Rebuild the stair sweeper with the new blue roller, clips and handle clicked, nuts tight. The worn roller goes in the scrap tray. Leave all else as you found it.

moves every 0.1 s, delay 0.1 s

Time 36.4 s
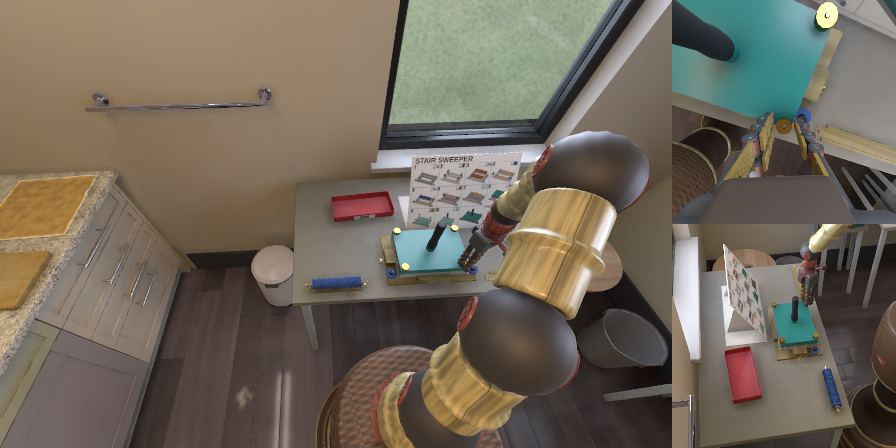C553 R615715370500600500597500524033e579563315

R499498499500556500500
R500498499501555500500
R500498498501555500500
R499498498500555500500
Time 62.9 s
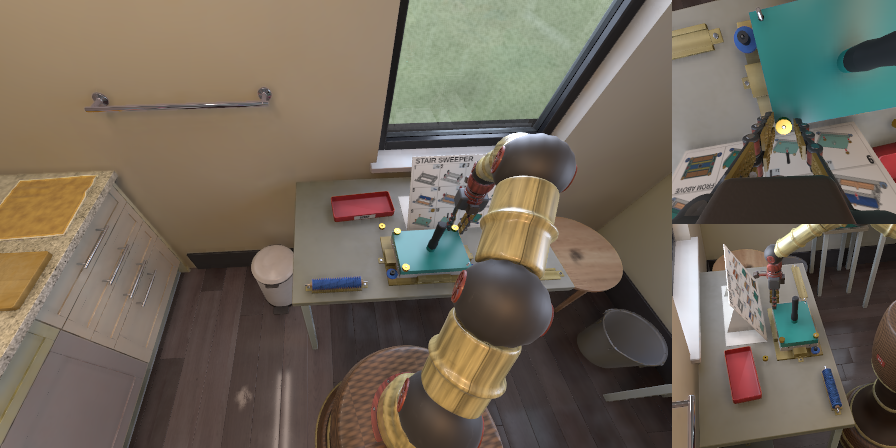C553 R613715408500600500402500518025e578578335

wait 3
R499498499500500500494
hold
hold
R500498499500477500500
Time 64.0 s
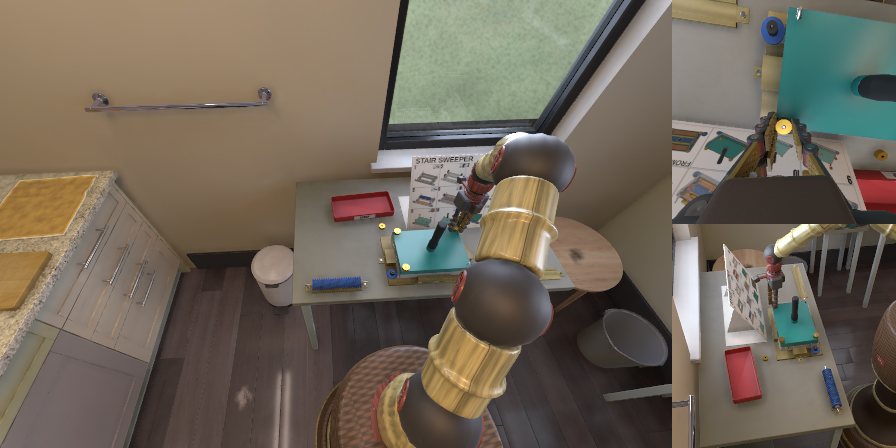C553 R613715408500600500410500457023e578578335

R499498499500445500500
R499498499500445500500
R499498499500445500500
R499498499500445500500
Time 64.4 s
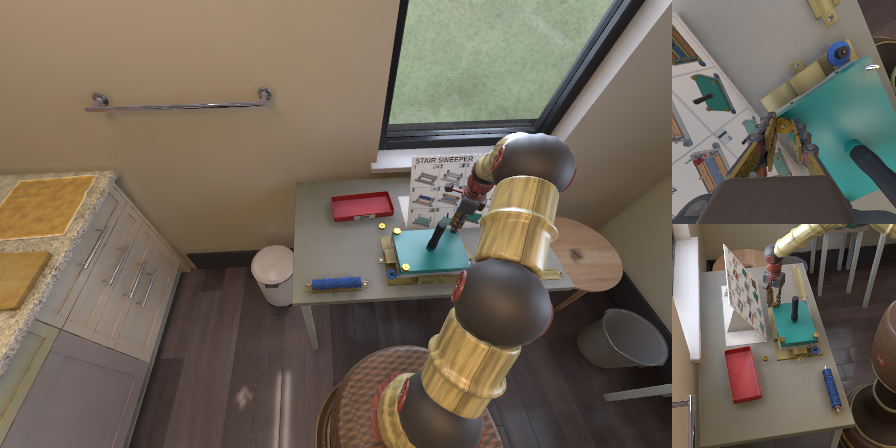C553 R612715408500600500471500404023e578578335

R499498499500444500500
R499498499500444500500
R499498499500445500500
R499498498500445500500
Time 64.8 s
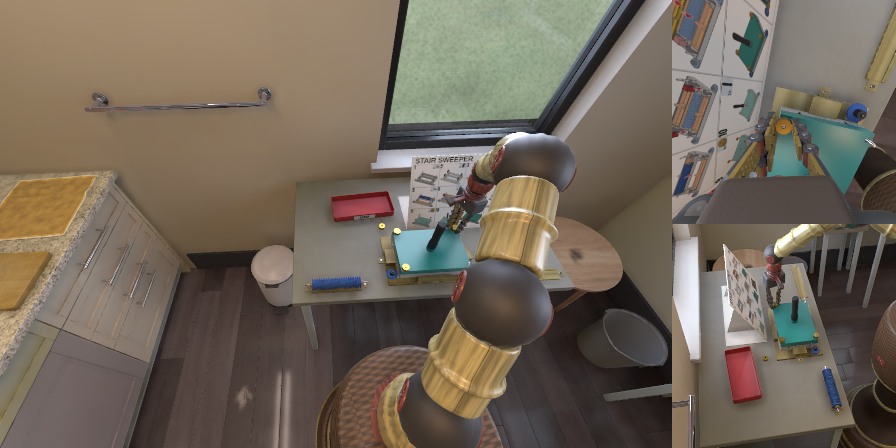C553 R613715408500600500551500414023e578578335

R499498498500444500500
R499498498500444500500
R499498498500445500500
R499498498500445500500
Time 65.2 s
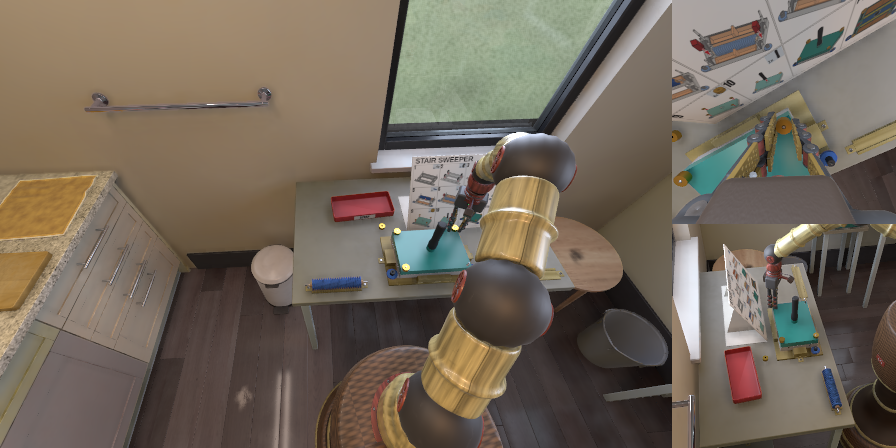C553 R613715408500600500598500480023e578578334

R499498498500445500500
R499498498500444500500
R499498498500444500500
R499498498500445500500
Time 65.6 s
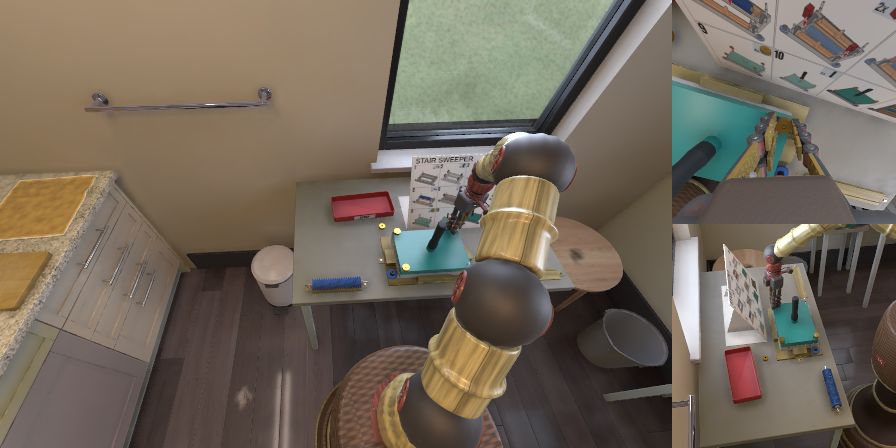C553 R613715408500600500581500558023e578577334

R499498498500445500500
R499498498500445500500
R499498499500445500500
R499498499500444500500
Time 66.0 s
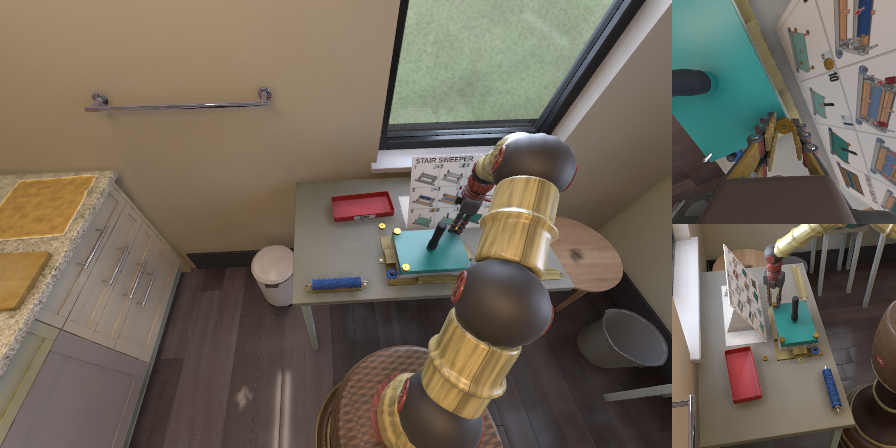C553 R612715408500600500513500599023e578577334

R499498499500444500510
R500498499500445500500
R500498499500448500500
R500497499500467500500
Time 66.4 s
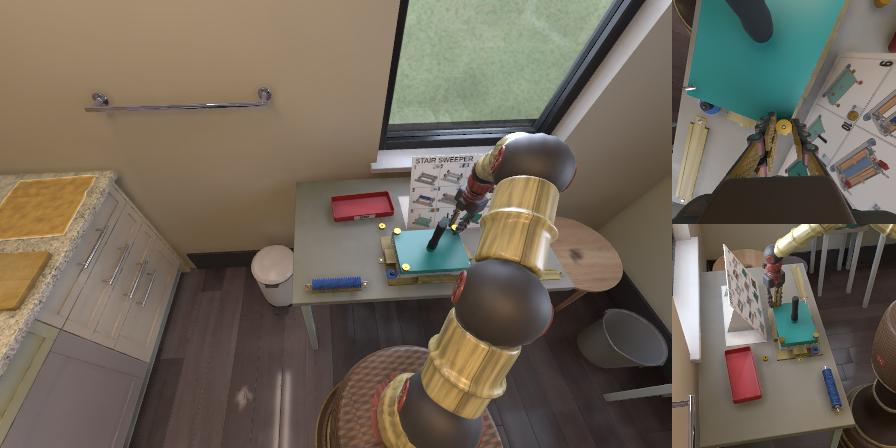C553 R613715408500600500436500577026e578578335

R499497499500492500500
R499498499501522500500
R499498499501544500500
R500498498500554500500
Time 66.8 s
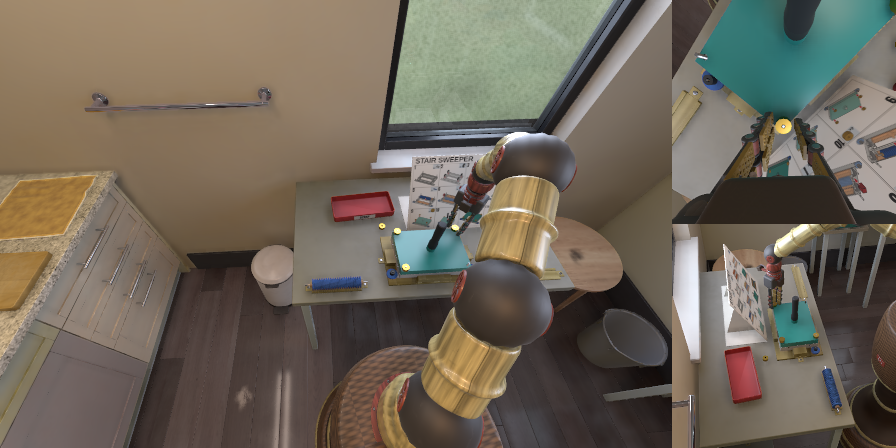C553 R612715408500600500439500579033e578577334

R500498499500555500500
R499498499500555500500
R499498499500555500500
R499498499500556500500
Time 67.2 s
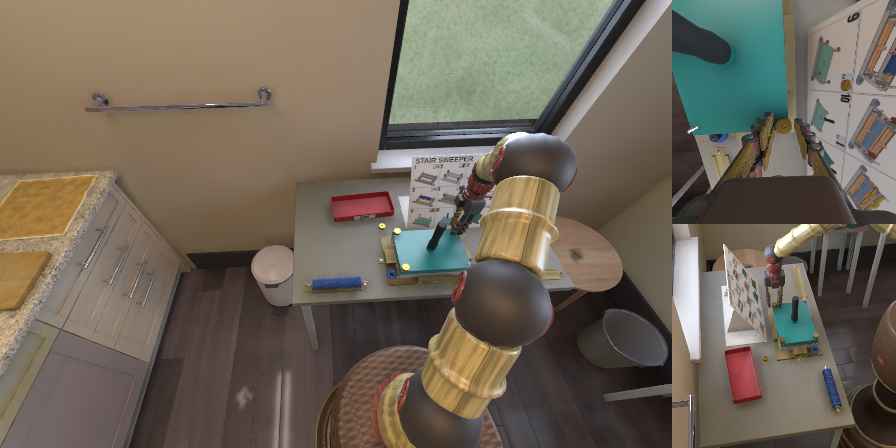C553 R612715408500600500516500599033e578577334

R499498499500556500500
R500498499500555500500
R500498498500555500500
R499498498500555500500
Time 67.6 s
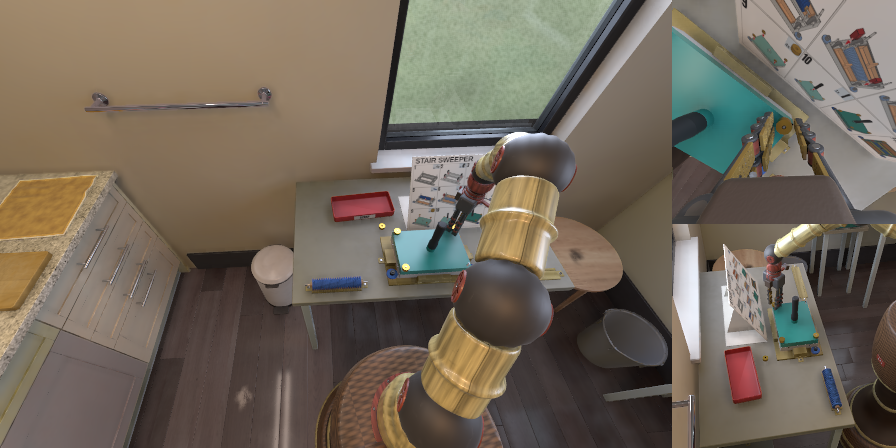C553 R613715408500600500584500555033e578577335

R499498499500555500500
R499498499500556500500
R499498499500556500500
R499498498500555500500
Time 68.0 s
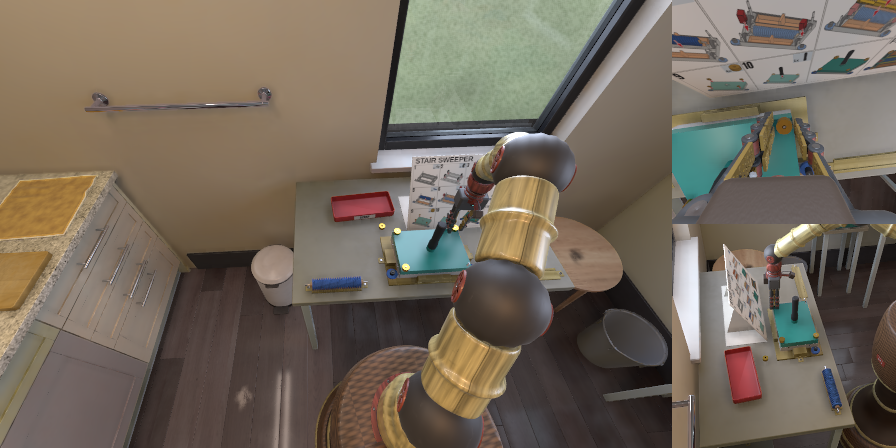C553 R612715408500600500597500475033e578577335

R500498498500555500500
R500498499500555500500
R499498499501555500500
R499498499501555500500
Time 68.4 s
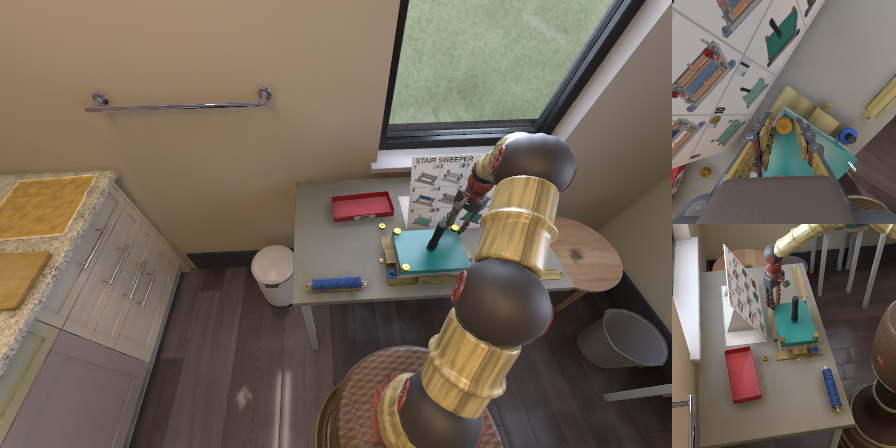C553 R613715408500600500547500412033e578577335

R499498498500556500500
R500498499500556500500
R499498499500555500500
R499498499500555500500
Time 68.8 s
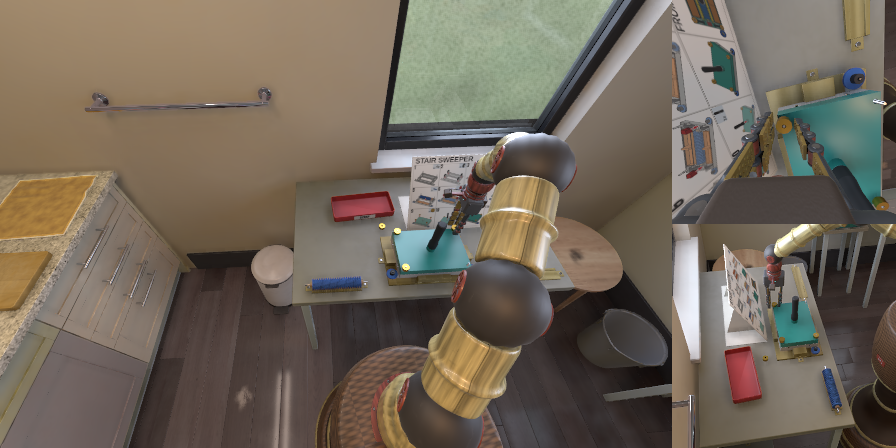C553 R613715408500600500467500406033e578578335

R499498499500555500500
R500498498500555500500
R500498498501556500486
R499498499501556500500
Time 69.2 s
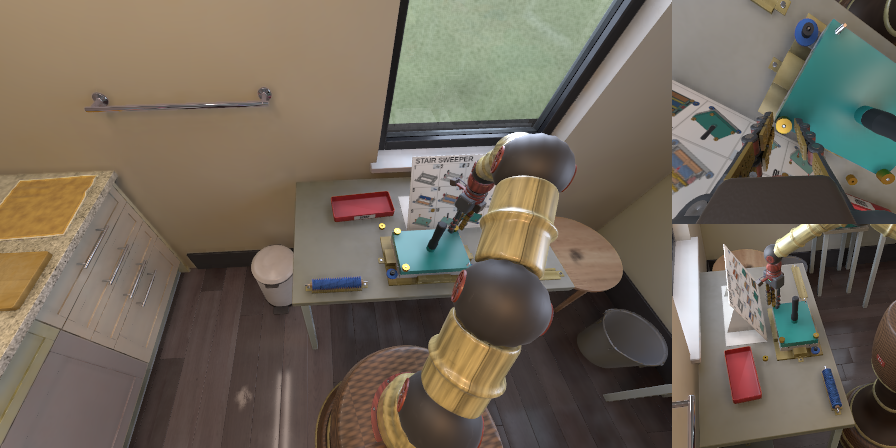C553 R613715408500600500408499460033e578577334

R499498499500551500500
R499498499500532500500
hold
hold
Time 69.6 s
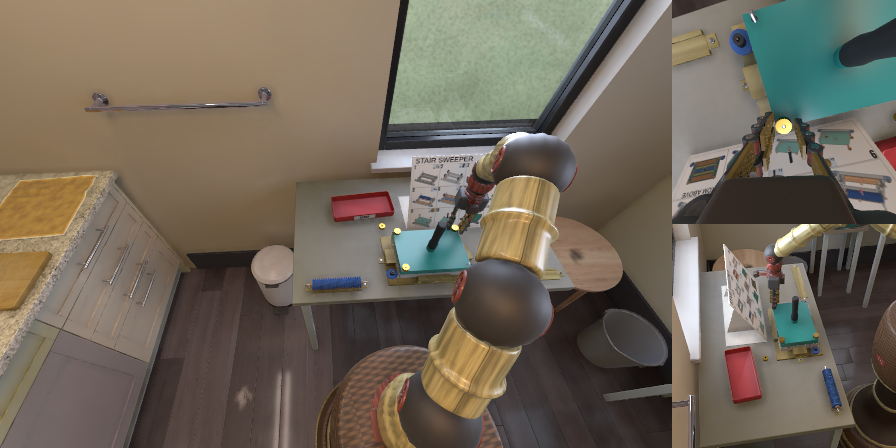C553 R613715408499600500402499519026e578577334

R499498499500500500500
hold
R499498499500500500494
hold
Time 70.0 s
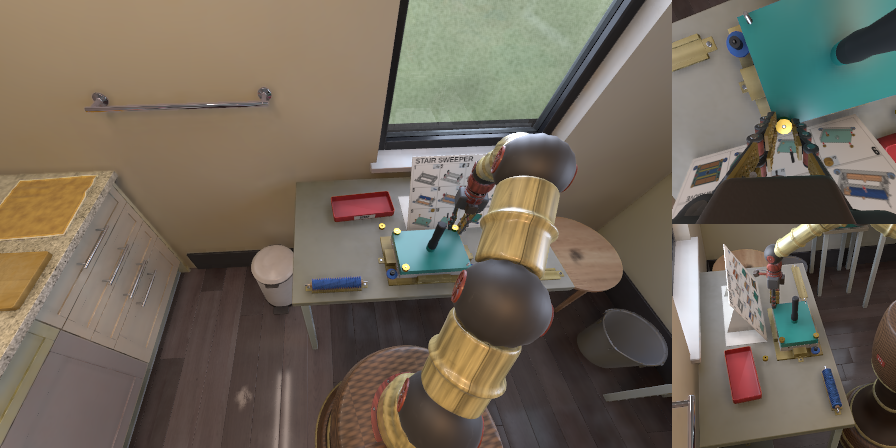C553 R612715408500600500402500520023e578577335

hold
R499497499500477499500
R499497499500454499500
R499497499500445500500
R500497498500445500500
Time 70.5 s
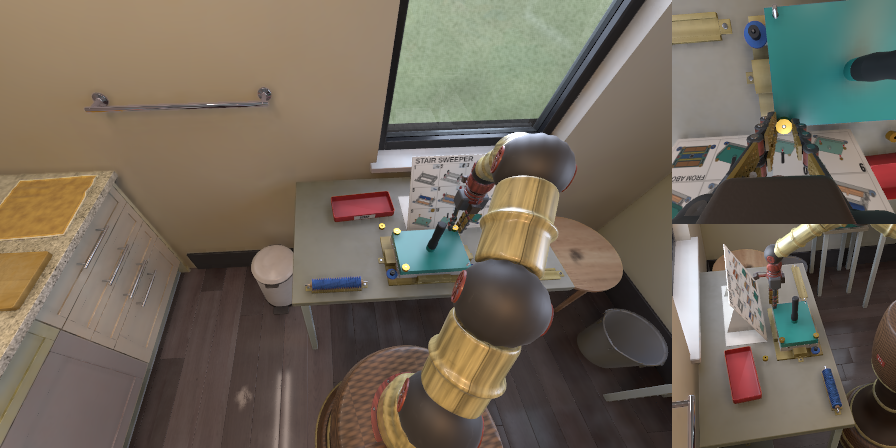C553 R612715408500600500403500476023e578577334

R500497498500445500500
R500497499500445500500
R499497499500444500500
R499498499500444500500
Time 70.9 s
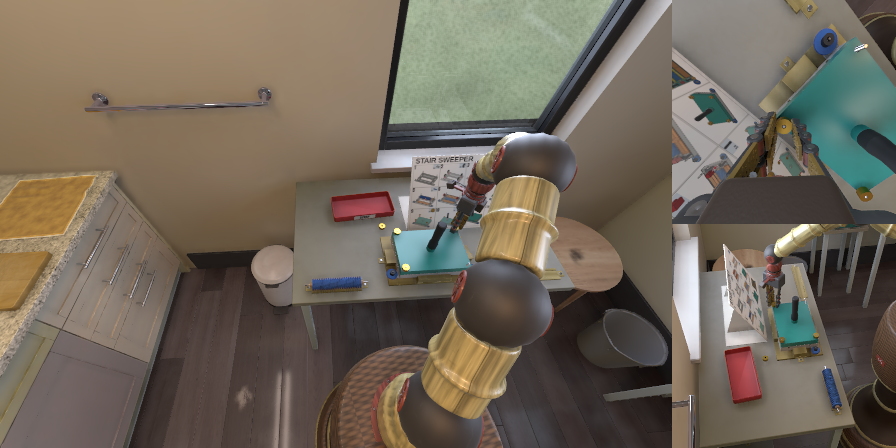C553 R613715408500600500452500412023e578577334

R499498499500445500500
R500497499500445500500
R500497499500444500500
R500497499500444500500
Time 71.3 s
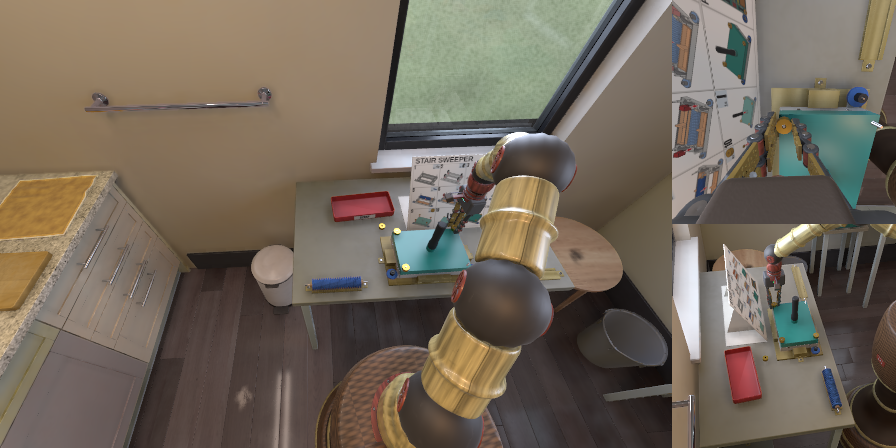C553 R612715408500600500532500405023e578577335

R500497499500445500500
R500498499500445500500
R500498499500445500500
R500497499500444500500
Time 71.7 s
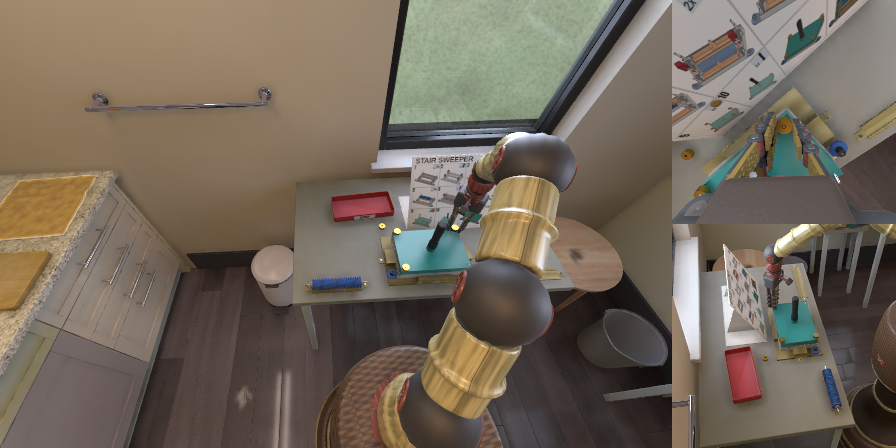C553 R613715408500600500591500459023e578577335

R499497499500444500500
R499497499500445500500
R499497499500445500500
R499498499500444500500
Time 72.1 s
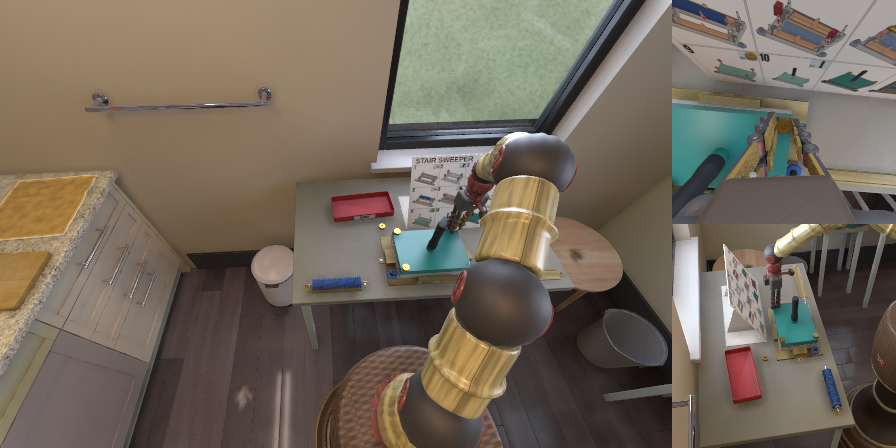C553 R612715408500600500592500540023e578577335

R500498499500444500500
R500497499500445500500
R499498498500445500500
R499498498500445500500
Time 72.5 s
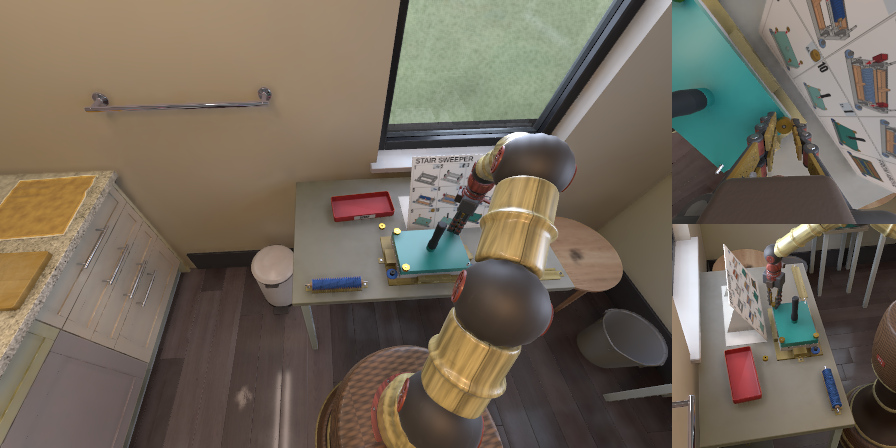C553 R613714408500600500532500595023e578577335

R499498498500445500500
R499498498500444500510
R499498498500444500500
R499497498500448500500
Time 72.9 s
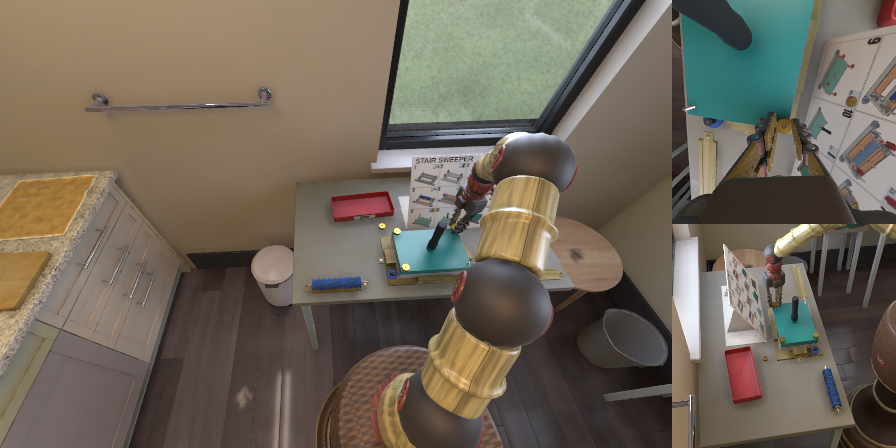C553 R612714408500600500452500588023e578577334

R499498498500468500500
R500498499500492500500
R500498499500521500500
R500498499501544500500
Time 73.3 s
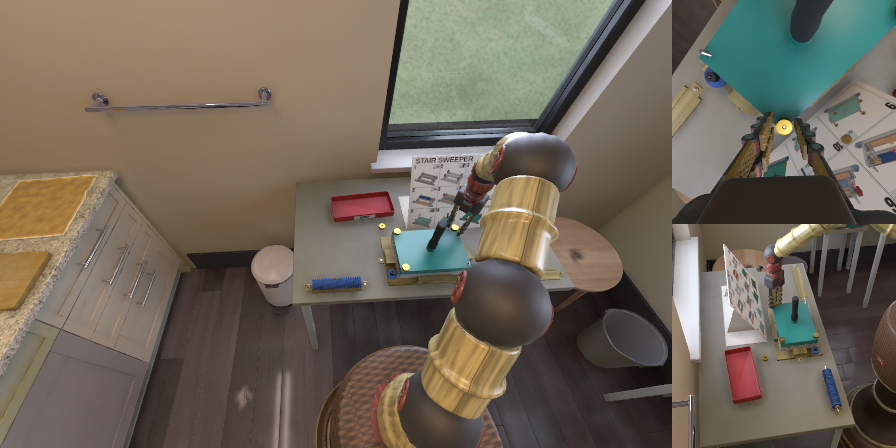C553 R613714408500600500426500567033e578577335

R499498499501554500500
R499498499500555500500
R499498499500555500500
R499498499500556500500
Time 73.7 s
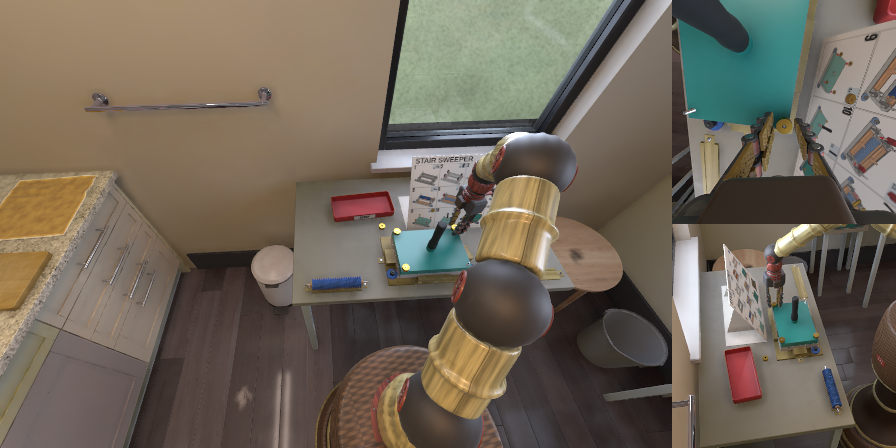C553 R613714408500600500495500600033e578577335

R499498499500556500500
R500498499500555500500
R500498498500555500500
R500498499500555500500
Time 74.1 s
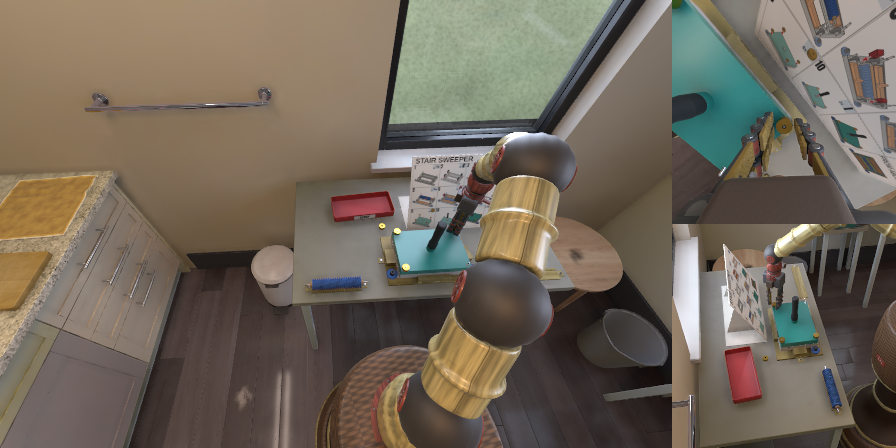C553 R613714408500600500571500571033e578577334

R499498499500555500500
R499498499500556500500
R499498498500556500500
R499498498500555500500
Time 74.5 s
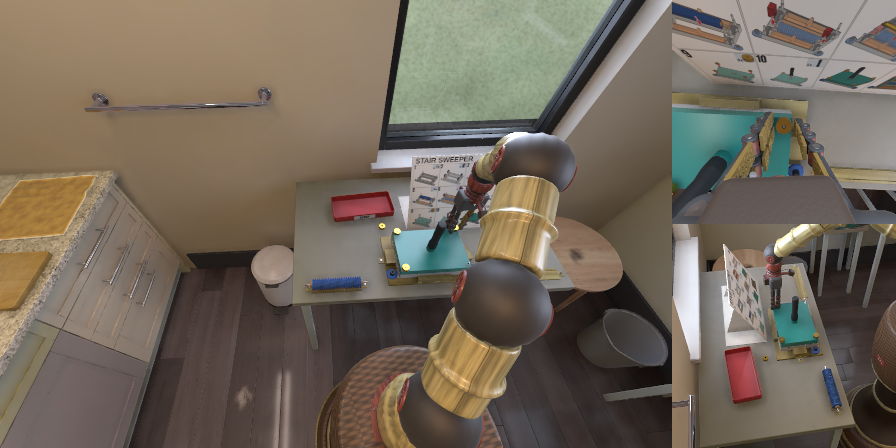C553 R613714408500600500600500495033e578577335

R499498498500555500500
R500498499501555500500
R500498499501555500500
R499498499500556500500
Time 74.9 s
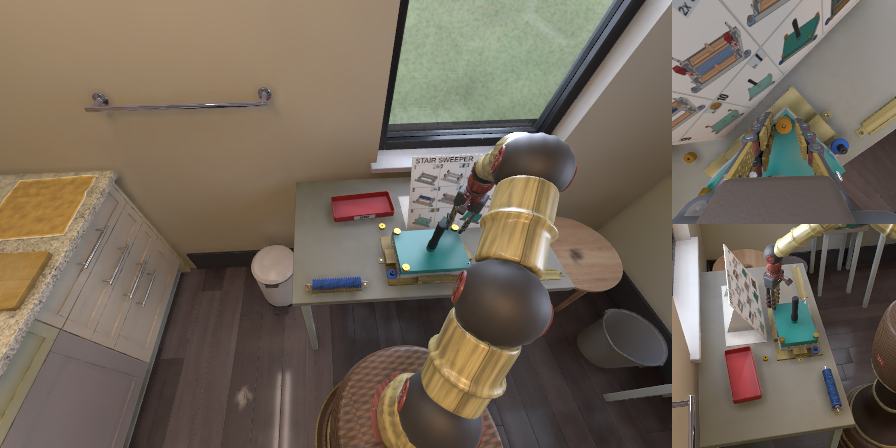C553 R613714408500600500565500424033e578577334

R499498499500556500500
R499498499500555500500
R499498498500555500500
R499498499500555500500
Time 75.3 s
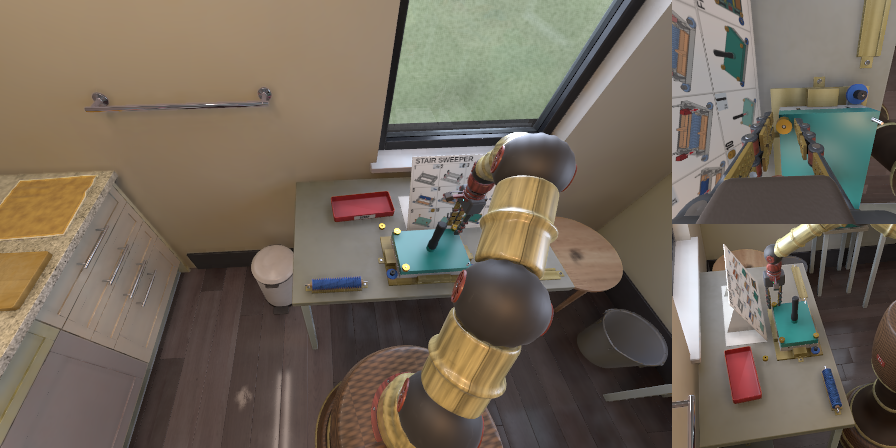C553 R613714408500600500487500401033e578577335

R499498499501555500500
R500498499501555500500
R500498498500556500500
R499498499500556500483
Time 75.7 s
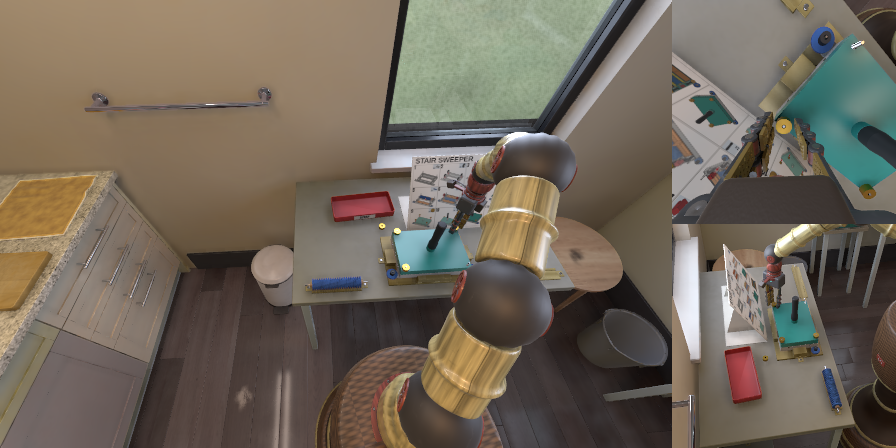C553 R613714408500600500418500442033e578577334

R499498499500555500500
R499498499500551500500
R499498499500532500500
R499498498500512500500
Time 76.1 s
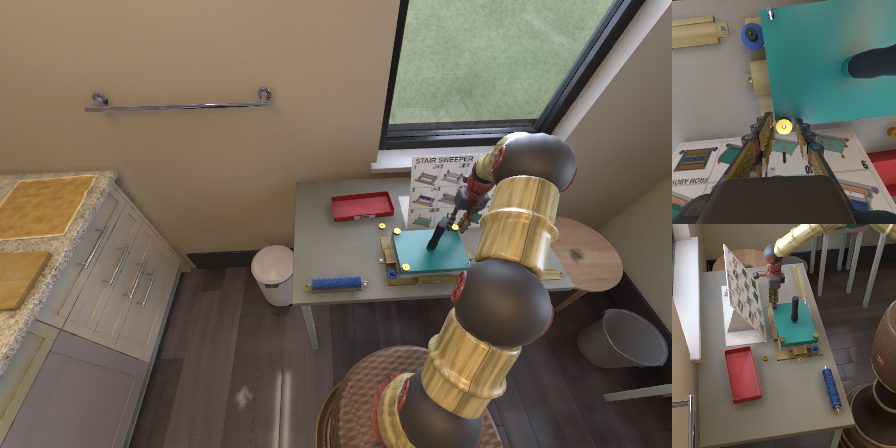C553 R613714408500600500401500515033e578577335

hold
hold
hold
hold
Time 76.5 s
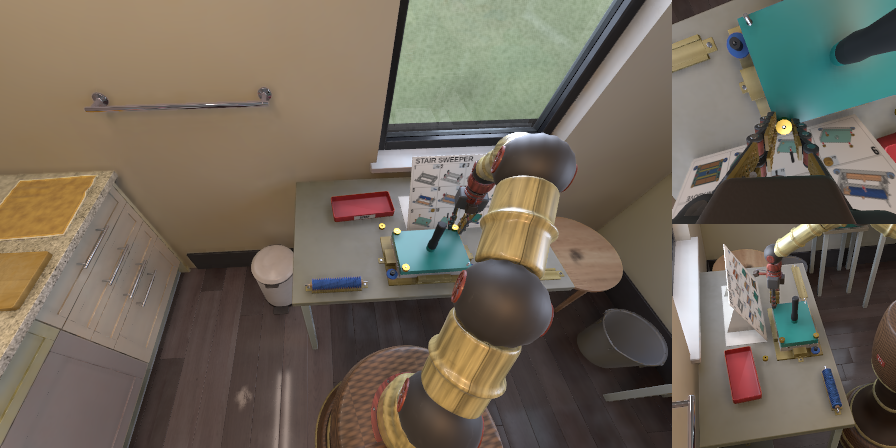C553 R612714408500600500402500520024e578577334

R500498499500477499490
R500497499500455499500
R500497499500447500500
R500497499500446500500
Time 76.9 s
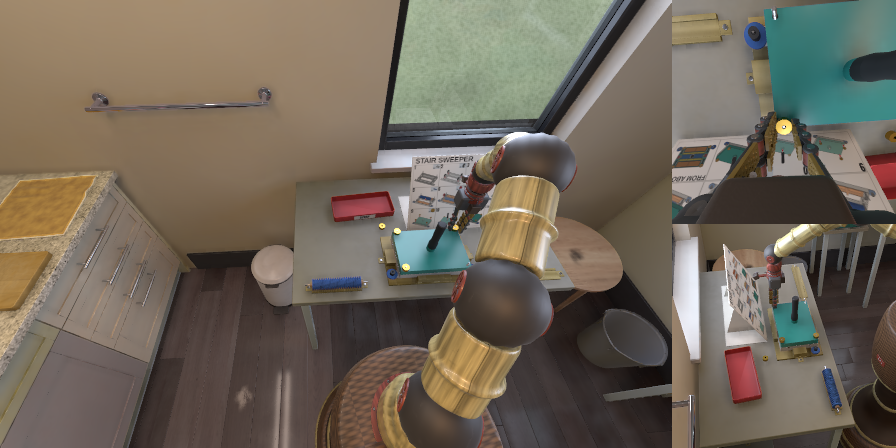C553 R613714408500600500403500477023e578577335

R499497499500446500500
R499497499500446500500
R499497499500446500500
R499497499500446500500
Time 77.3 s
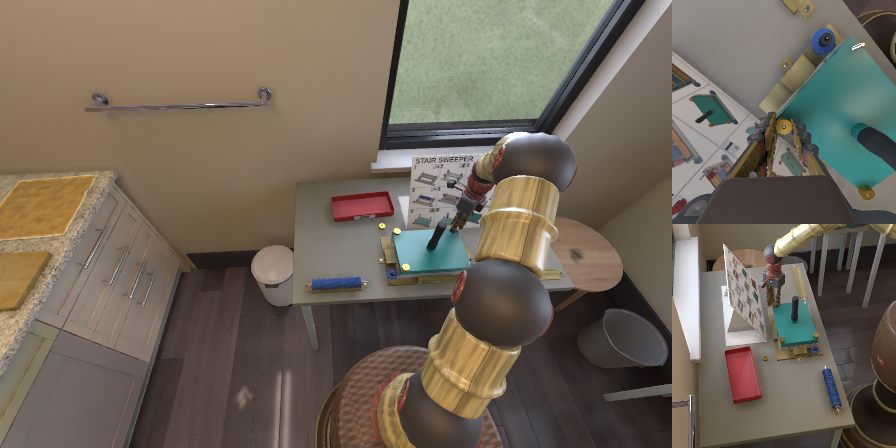C553 R612714408500600500449500414023e578577334

R499497499500446500500
R499497498500446500500
R499497498500446500500
R499497498500446500500
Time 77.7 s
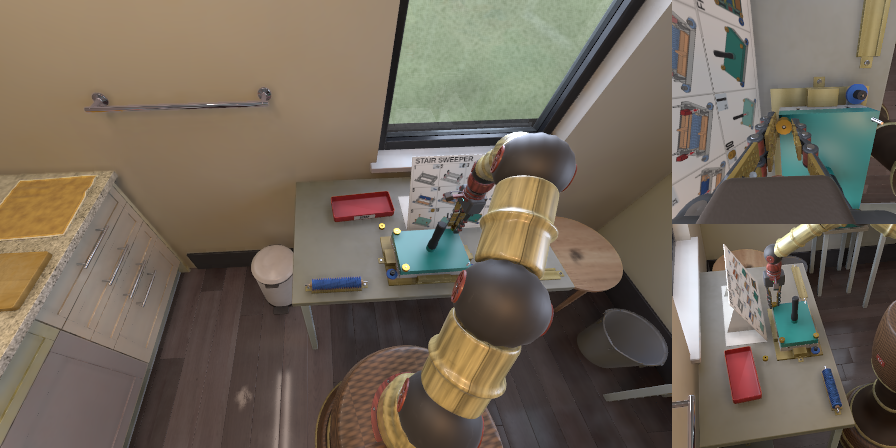C553 R612714408500600500527500404023e578577334

R499497498500446500500
R499497498500446500500
R499497498500446500500
R499498498500446500500
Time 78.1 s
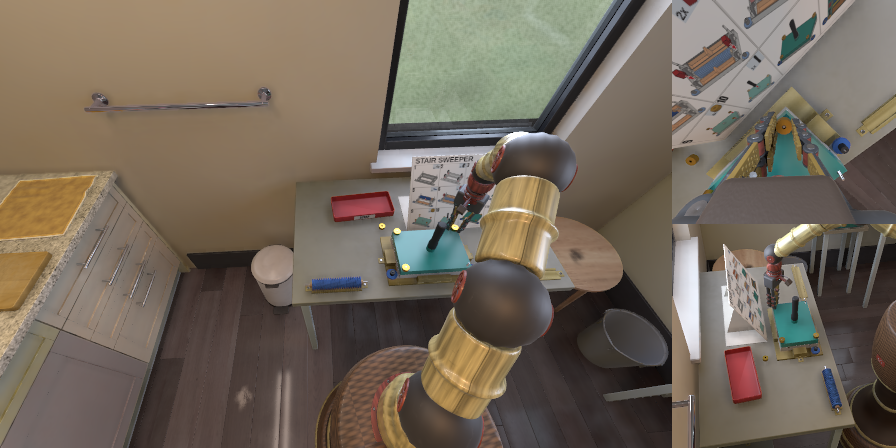C553 R612714408500600500588500453023e578577334

R499498498500446500500
R499497498500446500500
R499497498500446500500
R499498498500446500500
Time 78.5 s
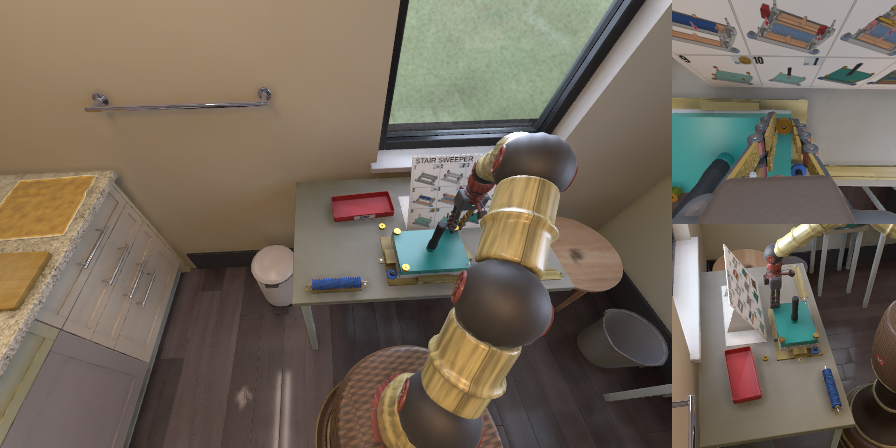C553 R612714408500600500595500531023e578577334

R499498499500446500500
R500497499500449499500
R500496499500468499500
R499494499500489500500
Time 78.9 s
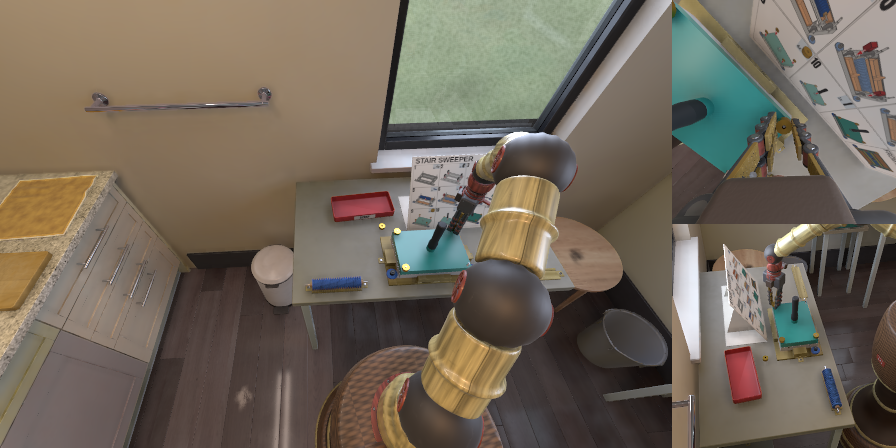C553 R613714408500600500548500588023e578577334

hold
hold
hold
hold
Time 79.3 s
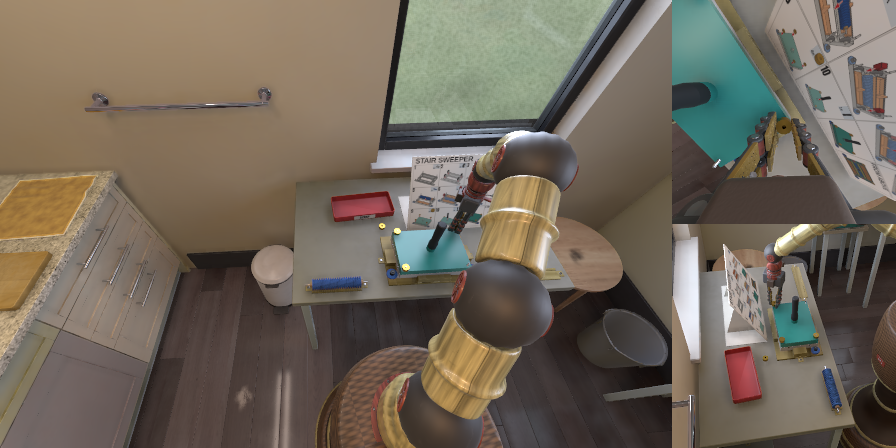C553 R612713408500600500545500589023e578577334

R500489499
R497481499
R487476499500505500500
R473479499500511500500
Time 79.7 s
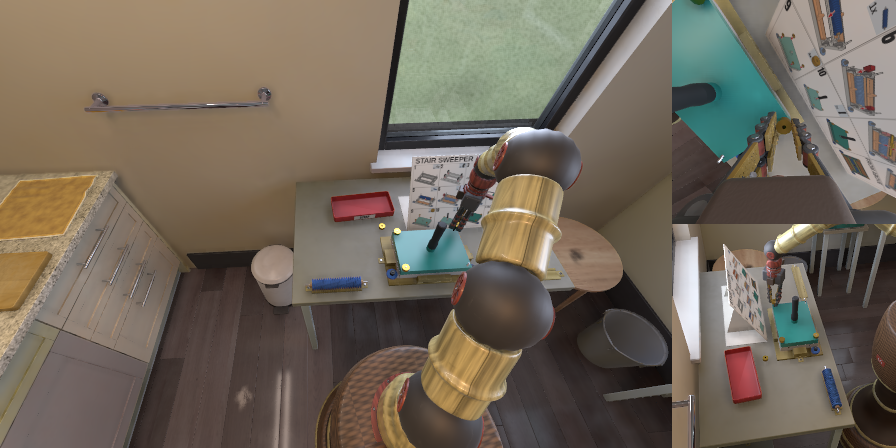C553 R610707408500600500547500588023e576573332

R459485501500513500500
R450493502499514500500
R446497503500514501500
R447497503500514501500
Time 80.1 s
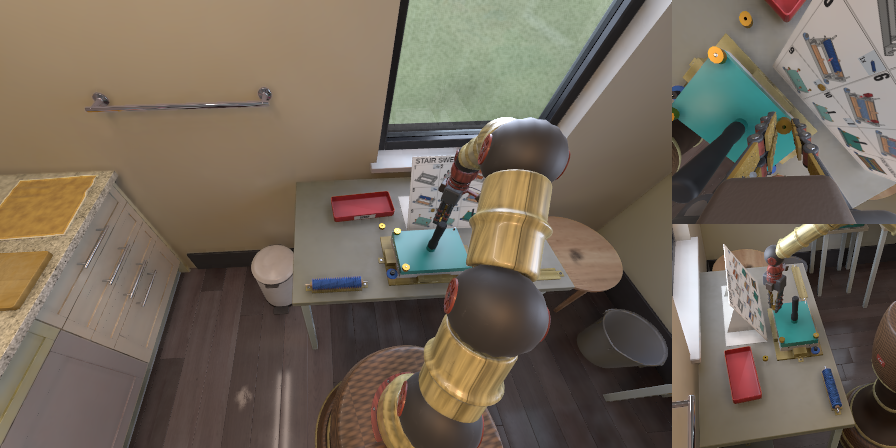C553 R591704409500600500565500576023e566568331

R447496501500514501500
R447496501500514501500
R446498502500513501500
R446500502500513501500
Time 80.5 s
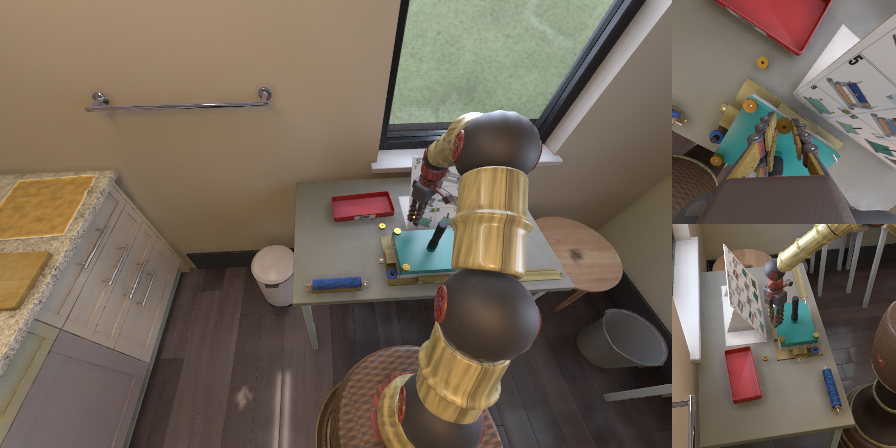C553 R568703411500600500579500561023e555566331

R447503502500514500500
R448507502501514500500
R449514502501514501500
R453520501500514501500
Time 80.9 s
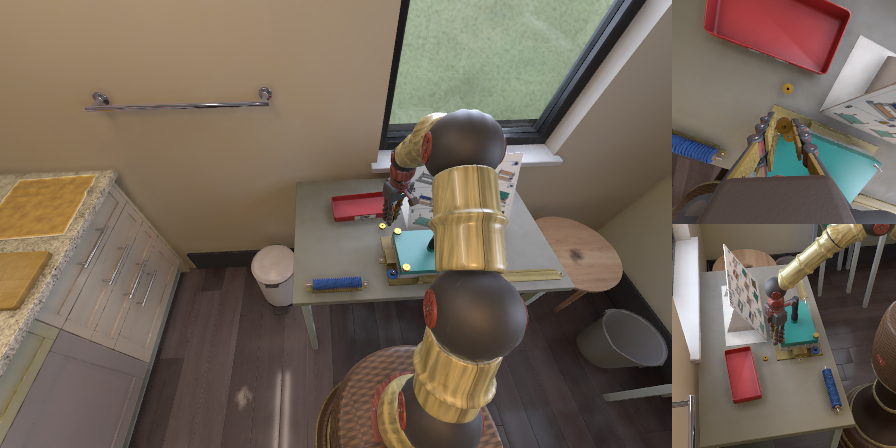C553 R546707412501600500590500544023e544567333

R460529501500514501500
R468537501501514501500
R479538500501514501500
R489534500501513501500
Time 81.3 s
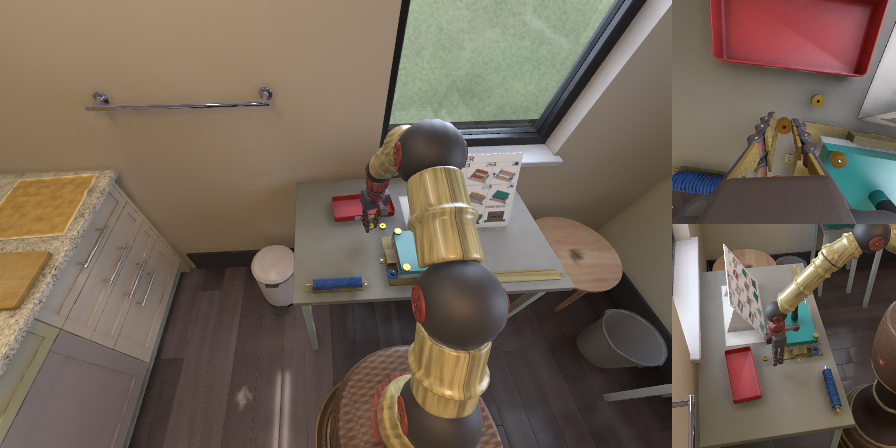C553 R532722412500600500597500524023e537576340

R496527499501513501500
R499519499500511501500
R500511499500507500500
R501508499
